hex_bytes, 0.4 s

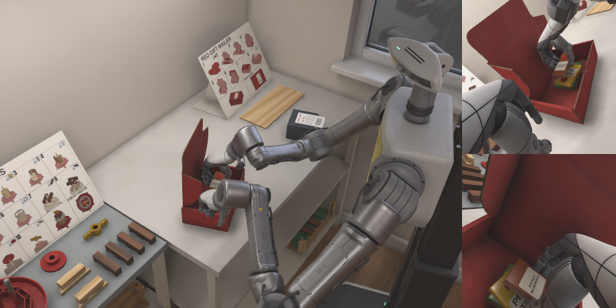R -39 1182 1252, 1 100 0, -97 0 26, 41, tips 14 20 134, 25 78 136, 6 78 135, -11 77 132. L -34 1130 1034, 0 100 0, 57 0 -82, 16, tips 15 -28 134, 16 -73 135, 7 -47 80, -11 -43 72. Base. Camera 1257, 1 64 77, 100 -1 0

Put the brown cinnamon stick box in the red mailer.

7F87FC8FA7ED8017E2BDB80D7B380D80E82A80E80280D805800800800800800800800800800D84800800800800800800800800800800800800800800800
